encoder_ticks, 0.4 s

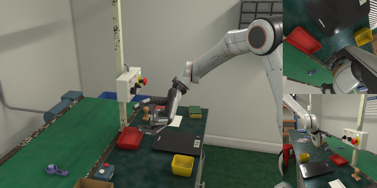R joints 94 25 101 30 82 66, 258 -584 936, 94 -31 -13, 0 40 -92, 60, tips 21 27 177, 34 109 178, 9 107 178, -14 58 87, -31 55 79. Torso joints 421. Camera 702 308 1464, -42 -82 -39, -88 47 -3
3115,2331,3199,2390,2978,2803,60,21,27,177,34,109,178,9,107,178,-14,58,87,-31,55,79,421

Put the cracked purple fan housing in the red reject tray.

2939,2363,3053,2029,2915,2702,81,22,15,177,34,118,178,9,118,178,-14,58,92,-30,55,83,421
